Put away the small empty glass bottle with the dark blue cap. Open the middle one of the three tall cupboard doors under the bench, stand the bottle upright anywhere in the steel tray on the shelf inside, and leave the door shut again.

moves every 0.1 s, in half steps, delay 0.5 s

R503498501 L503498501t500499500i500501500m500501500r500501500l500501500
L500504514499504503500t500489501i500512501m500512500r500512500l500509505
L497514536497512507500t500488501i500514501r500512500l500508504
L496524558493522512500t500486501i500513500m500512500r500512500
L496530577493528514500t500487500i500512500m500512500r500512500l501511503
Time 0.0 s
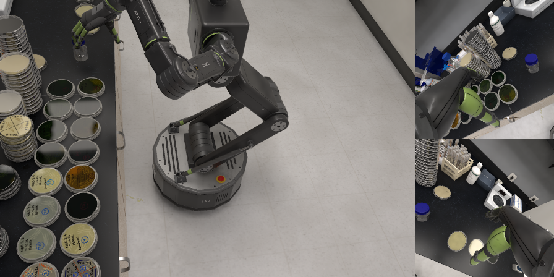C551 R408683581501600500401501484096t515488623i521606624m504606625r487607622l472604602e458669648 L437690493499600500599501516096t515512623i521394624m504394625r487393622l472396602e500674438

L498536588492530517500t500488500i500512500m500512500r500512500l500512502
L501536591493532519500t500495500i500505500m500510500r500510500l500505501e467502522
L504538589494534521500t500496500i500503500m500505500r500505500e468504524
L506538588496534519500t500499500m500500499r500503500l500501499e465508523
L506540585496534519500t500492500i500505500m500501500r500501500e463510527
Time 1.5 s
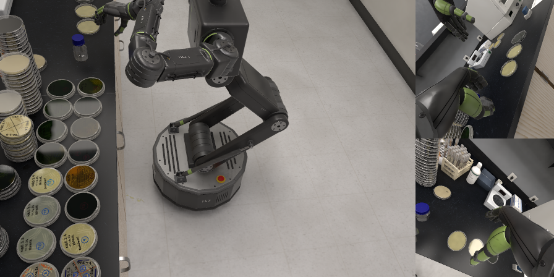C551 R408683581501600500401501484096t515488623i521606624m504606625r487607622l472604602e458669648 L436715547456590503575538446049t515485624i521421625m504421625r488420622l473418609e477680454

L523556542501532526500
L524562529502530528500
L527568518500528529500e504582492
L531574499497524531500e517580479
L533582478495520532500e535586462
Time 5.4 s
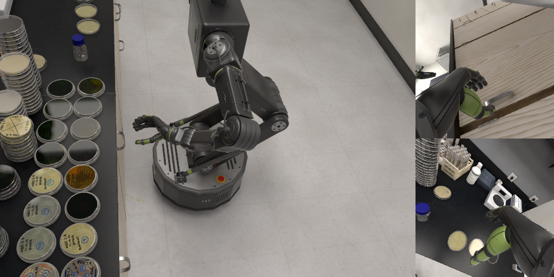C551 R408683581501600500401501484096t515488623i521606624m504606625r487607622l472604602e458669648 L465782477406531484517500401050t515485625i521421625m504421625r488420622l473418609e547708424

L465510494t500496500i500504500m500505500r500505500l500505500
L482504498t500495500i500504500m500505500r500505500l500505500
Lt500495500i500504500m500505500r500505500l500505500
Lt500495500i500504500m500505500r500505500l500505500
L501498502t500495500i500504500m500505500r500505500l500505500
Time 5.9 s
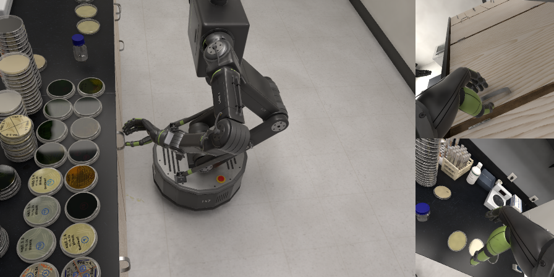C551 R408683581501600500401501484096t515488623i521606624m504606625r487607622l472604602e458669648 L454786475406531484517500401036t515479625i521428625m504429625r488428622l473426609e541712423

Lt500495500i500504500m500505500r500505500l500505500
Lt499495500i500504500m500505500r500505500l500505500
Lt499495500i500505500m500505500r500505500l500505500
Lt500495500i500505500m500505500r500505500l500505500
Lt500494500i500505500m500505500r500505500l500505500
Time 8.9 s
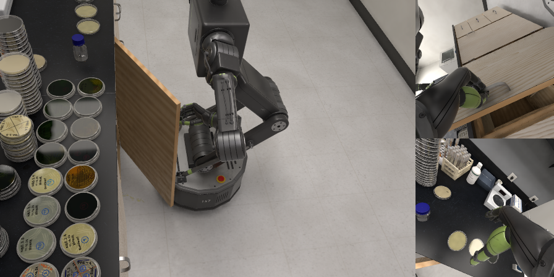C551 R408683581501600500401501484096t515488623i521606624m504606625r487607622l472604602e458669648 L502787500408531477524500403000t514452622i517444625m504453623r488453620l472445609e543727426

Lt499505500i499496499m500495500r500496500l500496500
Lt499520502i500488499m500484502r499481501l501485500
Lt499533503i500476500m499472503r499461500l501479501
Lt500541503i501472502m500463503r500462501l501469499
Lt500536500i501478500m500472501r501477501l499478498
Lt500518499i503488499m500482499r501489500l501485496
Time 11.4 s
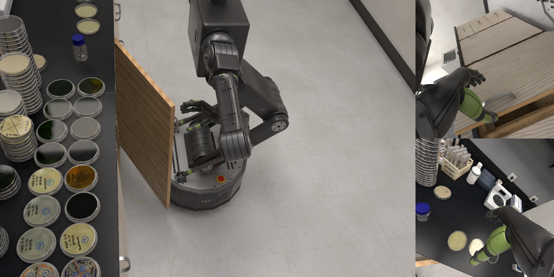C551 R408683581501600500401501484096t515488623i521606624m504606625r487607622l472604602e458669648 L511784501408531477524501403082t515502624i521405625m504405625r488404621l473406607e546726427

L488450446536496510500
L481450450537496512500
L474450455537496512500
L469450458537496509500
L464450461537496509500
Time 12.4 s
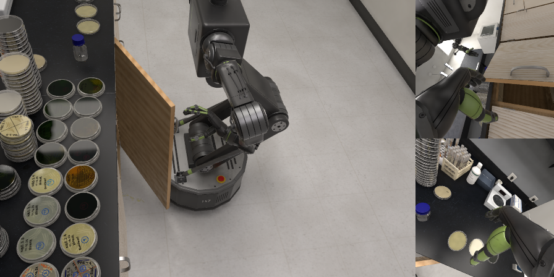C551 R408683581501600500401501484096t515488623i521606624m504606625r487607622l472604602e458669648 L511762474404526490524556421082t515502624i521405625m504405625r488404621l473406607e551696425

L425444485537498509500
L418444489538498506500e513492506
L412444494537498504500
L408444499538500506500
L407446504538502503500
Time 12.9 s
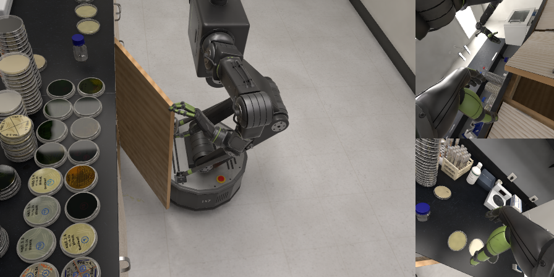C551 R408683581501600500401501484096t515488623i521606624m504606625r487607622l472604602e458669648 L497747466402521497519581445082t515502624i521405625m504405625r488404621l473406607e553687427

L405448508538502503500
L403450514537502502500
L404454518538504499500
L407458523537504497500
L411460528537506494500
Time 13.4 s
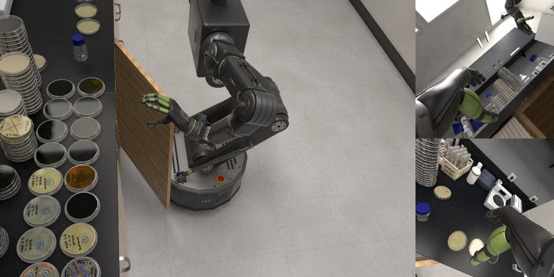C551 R408683581501600500401501484096t515488623i521606624m504606625r487607622l472604602e458669648 L474732464401515504514596477082t515502624i521405625m504405625r488404621l473406607e555686428

L417466531536508493500
L424470534535508491500
L431476537534508487500
L438482541533510485500
L450486543532512483500
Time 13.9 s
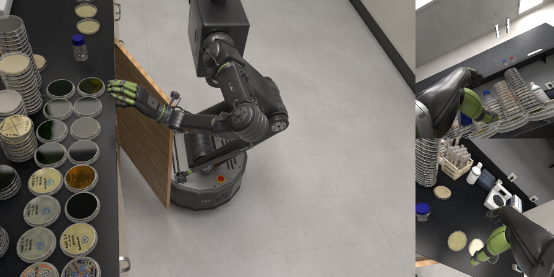C551 R408683581501600500401501484096t515488623i521606624m504606625r487607622l472604602e458669648 L449719468402512513514598510082t515502624i521405625m504405625r488404621l473406607e551697425

L458490545531512482500
L465494548529512478500
L470496549528512477500e451518506
L476498550525512476500
L480498549524512474500
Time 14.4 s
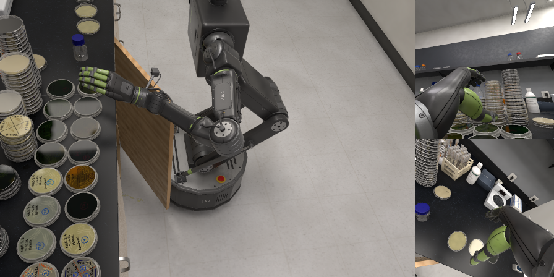C551 R408683581501600500401501484096t515488623i521606624m504606625r487607622l472604602e458669648 L430713477405516527526588540082t515502624i521405625m504405625r488404621l473406607e538713423

L486500550524514474500
L487500549524514474500
L490500550523514473500
L492500549522514471500
L494500549520514472500
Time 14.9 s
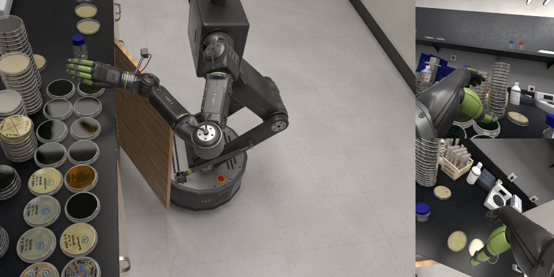C551 R408683581501600500401501484096t515488623i521606624m504606625r487607622l472604602e458669648 L421712489413525543547567557082t515502624i521405625m504405625r488404621l473406607e525721425

L494498549519514471500
L494496549519514471500
L496496548519514471500e456482517
L497496545516512473500e462480511
L498494540512512475500
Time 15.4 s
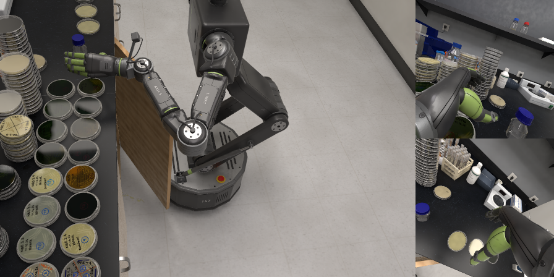C551 R408683581501600500401501484096t515488623i521606624m504606625r487607622l472604602e458669648 L418713503428534560569540561082t515502624i521405625m504405625r488404621l473406607e513722428

L499494532510510479500
L499494520507506486500
L499496510
L501496504502502499500
hold
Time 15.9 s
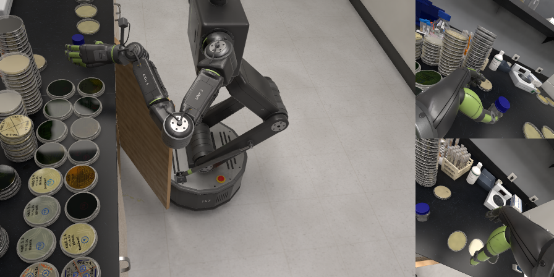C551 R408683581501600500401501484096t515488623i521606624m504606625r487607622l472604602e458669648 L417713516446540574583510555082t515502624i521405625m504405625r488404621l473406607e502719431

hold
hold
hold
L504498499
hold
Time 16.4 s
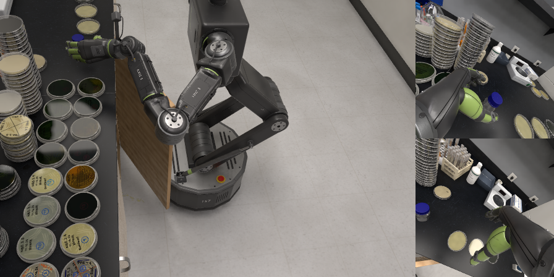C551 R408683581501600500401501484096t515488623i521606624m504606625r487607622l472604602e458669648 L416712520453541578586500551082t515502624i521405625m504405625r488404621l473406607e498717433

hold
L502498499
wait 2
L492508517t500487500i500511500m500512500r500512500l500513502
L483518533i500512500
L477526542t500488500i500511500m500512500r500512500l500511501
L477524542t500489500i500511500m500512500r500512500l500510500
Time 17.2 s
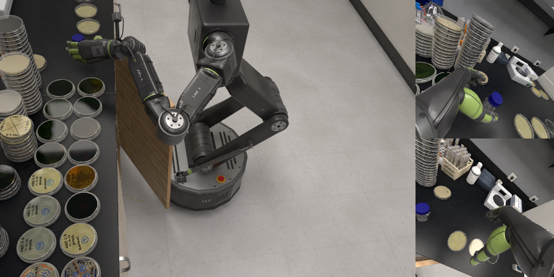C551 R408683581501600500401501484096t515488623i521606624m504606625r487607622l472604602e458669648 L417712520453541578586500551082t515502624i521405625m504405625r488404621l473406607e498717433

L481522537t500489500i500512500m500512500r500512500l500511500
L486518529t500490500i500512500m500512500r500512500l500510500
L492510517t500491500i500506500m500505500r500505500l500504500
Lt500502500i500501500m501500500r500506500l500503500
Lt500490498i500507498m500502499
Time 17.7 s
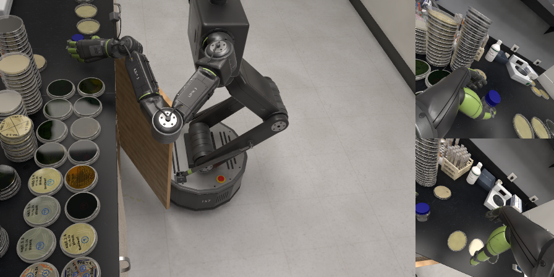C551 R408683581501600500401501484096t515488623i521606624m504606625r487607622l472604602e458669648 L413716525453541578586500551058t515490624i521417626m504417625r488416621l473419609e492720437

Lt501477493i500514496m500506498
Lt502467489i499518495m500509497
Lt502469490
L503498501t502469490i499521494m500512497r500502500l500502500
hold
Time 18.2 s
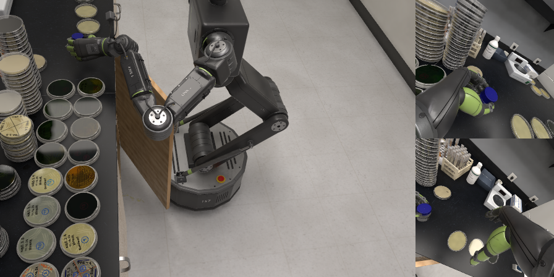C551 R408683581501600500401501484096t515488623i521606624m504606625r487607622l472604602e458669648 L409720531453540578586500552036t516480625i521428626m504429625r488431622l473431610e487724442

hold
hold
Lt502471491i499520495m501510497
Lt502472491i500519495
Lt502473491
Lt501474492i499518495
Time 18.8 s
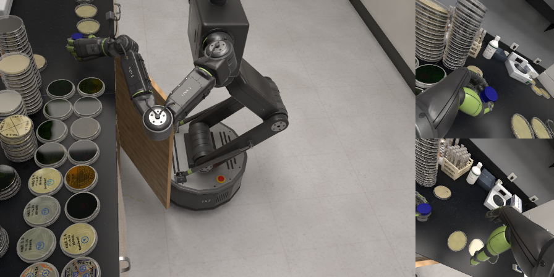C551 R408683581501600500401501484096t515488623i521606624m504606625r487607622l472604602e458669648 L409720531453540578586500552032t516476624i521429625m504430625r488436622l472434610e487724442

R503496501 L501496502t501475492i499517495m500509497
R503488501 L503482501t501476493e496482498
R503480501 L503464498
R503476501 L509442489498502501500
R503472501 L519430478500506500500t503476493
R504466499 L535432455501512502500
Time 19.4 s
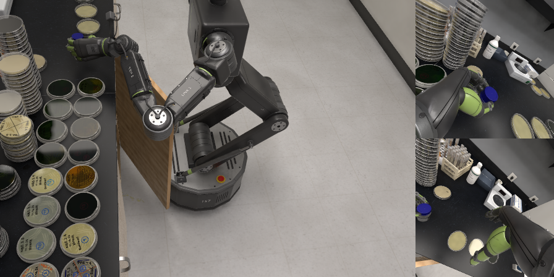C551 R408683581501600500401501484096t515488623i521606624m504606625r487607622l472604602e458669648 L409720531453541578586500552032t516477624i522429626m504430625r488436622l472434610e487724442

R504460499 L553446436501518502500
R503458498 L567466424500520500500
R503456498 L573484422500518500500
R503458501 L578494426500516500500
R501458502 L582496431500516500500
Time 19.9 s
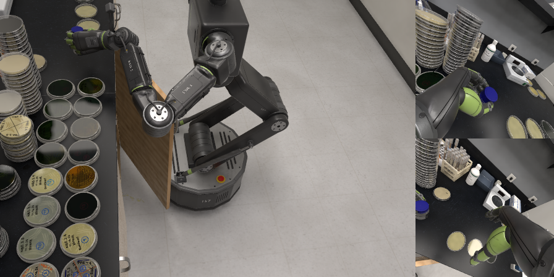C551 R408678581501600500401501484096t515488623i521606624m504606625r487607622l472604602e458667647 L411710529455541579587500550032t514477624i522429626m504430625r488436622l472434610e487717440

R502458503 L586496438499514498500
R504460502 L591496442498510497500
R504460502 L594498447497508495500
R502464503 L595496451497508495500
R502470503 L592496458498508494500e624482530
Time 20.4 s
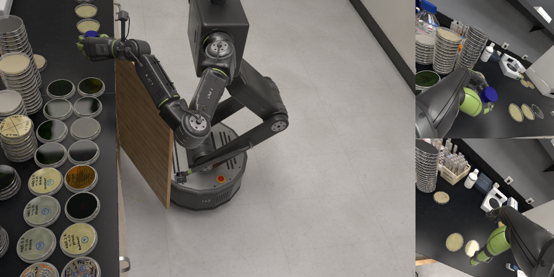C551 R408668581501600500401501484096t515488623i521606624m504606625r487607622l472604602e459662642 L429702511467541585593500536032t515477624i522429626m504430625r488436622l473434610e516710425

R502476503 L584496463498508494500
R499480503 L568496472498506494500
R499484503e510484493 L549498479498504494500
Re511488498 L527500489
R498496504 L508498497499502498500
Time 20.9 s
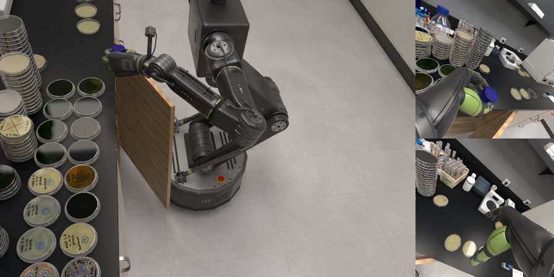C551 R408657581501600500401501484096t515488623i521606624m504606625r487607622l472604602e460656637 L454702495476544587596498527032t515477624i522429626m504430625r488436622l473434610e554701425

Lt504476493i499516496
hold
hold
hold
L499500503
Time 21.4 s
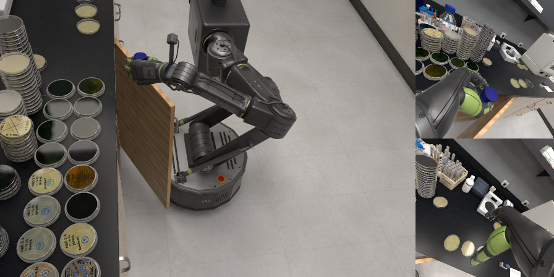C551 R409652581501600500401501484096t515488623i521606624m504606625r487607622l472604602e462653634 L470702488481545587597494524032t515477624i522429626m504430625r488436622l473434610e573701433

R502498506
hold
hold
hold
R499502503 L499500503
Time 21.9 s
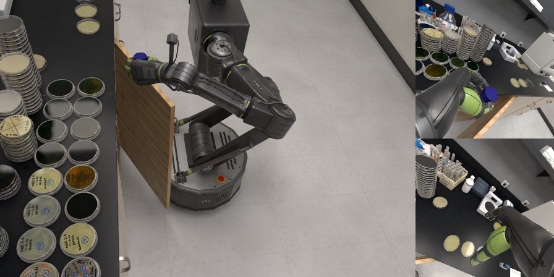C551 R408653581501600500401501484096t515488623i521606624m504606625r487607622l472604602e462653634 L470702488482546587597494524032t516477624i521429626m504430625r488436622l473434610e573701433

R499508503e500508500 L499506503e500506500
R499516503e500516500 L499514503e500516500
R499524503e500526500 L501524502e500528500
R501532502e500534500 L501532502e500536500
R501542502e498542501 L501540502e500540500
R499548503e499546506 L499546503e501540502
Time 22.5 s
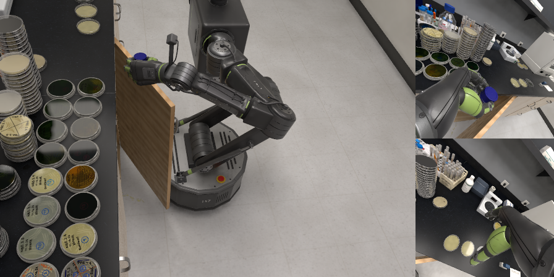C551 R408653581501600500401501484096t515488623i521606624m504606625r487607622l472604602e463653635 L469702488482546587597494524032t516477624i521429626m504430625r488436622l473434610e572701433

R499550503e499546506 L499548503e503540501
R499546503e499544503 L499544503e501542502
R499542503e500542500 L499540503e500542500
R499540503e500542500 L501538502e500542500
R499538503e502540499 L500536500e499542498
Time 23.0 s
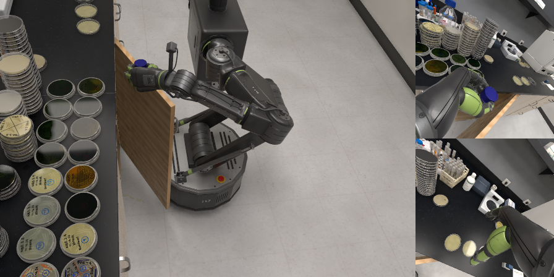C551 R408661581501600500401501484096t515488623i521606624m504606625r487607622l472604602e462661635 L469710488482546587597494523032t516477624i521429626m504430625r488436622l473434610e573709433

R499538503e500540500 L498538501e499542498
R501538502e500540500 L499538503e499538498
R499538503e500540500 L499536503e500538500
R499540503e500542500 L500538500e500540500
R499540503e500542500 L498538501e500542500
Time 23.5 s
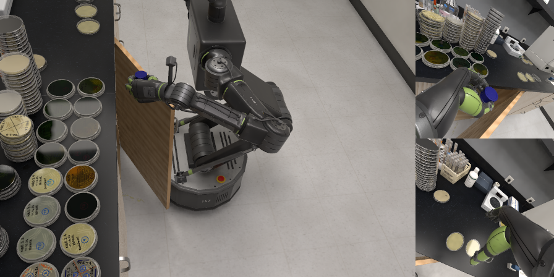C551 R408673581501600500401501484096t515488623i521606624m504606625r487607622l472604602e462673636 L469723488482546587597494523032t516477624i521429626m504430625r488436622l473434610e573720433

R499540503e502540499 L499538503e500542500
R499540503e500542500 L499540503e500542500
R498540501e500542500 L501540502e500542500
R498542501e500542500 L498540501e500540500
R499544503e500542500 L498542501e500540500
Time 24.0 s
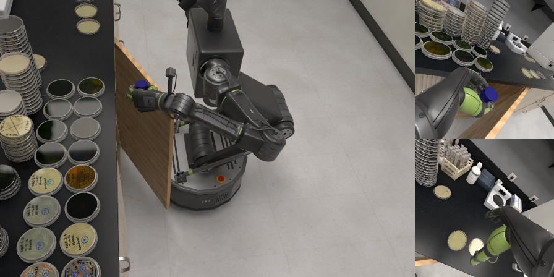C551 R408684582501600500401501484096t515488623i521606624m504606625r487607622l472604602e462683636 L469734488482546587597494523032t516477624i521429626m504430625r488436622l473434610e573731433

R499544503e500544500 L498542501t501476493e500544500
R499542503e500542500 L501540502e500544500
R498540501e500540500 L499538503e500542500
R498538501e500540500 L498536501e499540498
R499538503e500540500 L498538501e500540500
